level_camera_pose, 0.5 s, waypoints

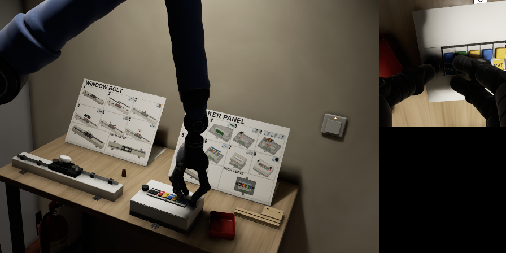R 67 728 1113, 2 100 1, -84 1 54, 20, tips 0 -21 176, 15 22 178, -15 21 178. Base. Camera 829, 4 40 92, 100 -9 0
R517682528502600501416501554020t500500500i500500500m500500500 B500500500

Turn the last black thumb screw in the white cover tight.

R520684530500600502499498600028t500492502
